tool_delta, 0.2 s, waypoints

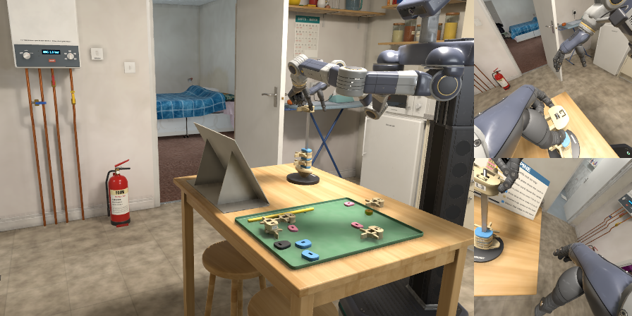R 380 237 1939, 0 100 0, -100 0 -5, 96, tips 15 -12 123, 21 106 124, 4 106 125, -13 107 122, -28 104 102. L 311 199 1714, 43 90 13, 30 -1 -95, 30, tips 15 -15 124, 15 -74 125, 6 -45 62, -10 -43 56, -22 -42 50. Base. Camera 1275, 0 25 97, 100 -1 0

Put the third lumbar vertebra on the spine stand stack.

R501500500500500500500 L482500536500500500485t500482497i502518496m500500500r500500500l500500500 B500500500
